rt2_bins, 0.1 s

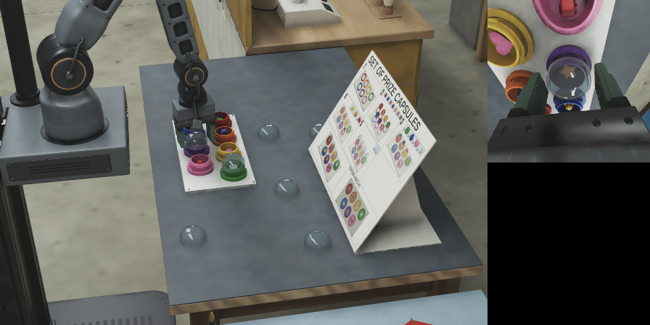R 345 57 41, 1 0 -100, -98 -19 -1, 66. Base. Camera 245 -1666 1084, 11 83 -55, 99 -14 -2

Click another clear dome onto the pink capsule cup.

0 128 126 135 128 129 128 52 128 128 128
